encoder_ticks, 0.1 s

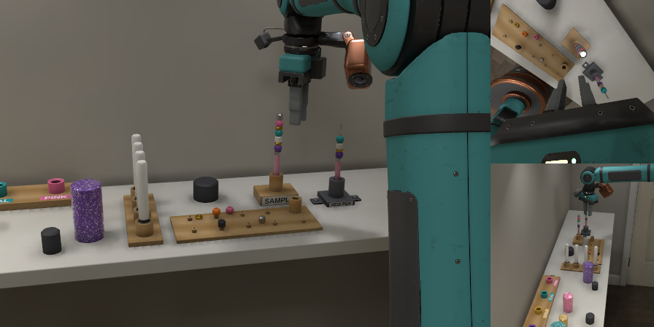R joints 2 14 84 0 82 120, 797 -27 949, 0 0 -100, 85 -52 0, 25. Camera -273 253 1256, 93 -16 -34, -16 -99 2
2072,2203,3007,2047,2980,3408,25

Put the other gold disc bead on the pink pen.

2009,2186,3046,2047,2958,3482,25
